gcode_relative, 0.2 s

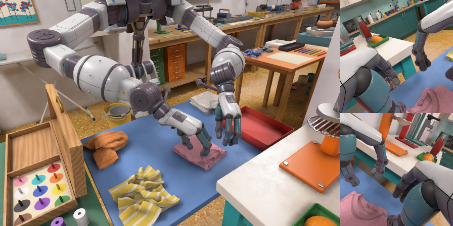R 868 -245 99, 14 25 -96, 93 31 21, 40, tips 21 28 153, 30 89 155, 6 88 155. L 884 -131 98, 15 -27 -95, -93 29 -23, 39, tips 22 -28 153, 30 -88 155, 6 -88 154. Base. Camera 1302 -621 585, -73 46 -51, 55 83 -5

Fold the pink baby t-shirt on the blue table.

T1 G91 G1 X-3.7 Y-6.0 Z5.2 A-2.2 B0.3 C6.6 S36.6
T1 M100 (index) 0.0 -2.1 -0.4
T2 G91 G1 X-4.3 Y5.9 Z4.5 A1.9 B0.2 C-5.9 S38.3
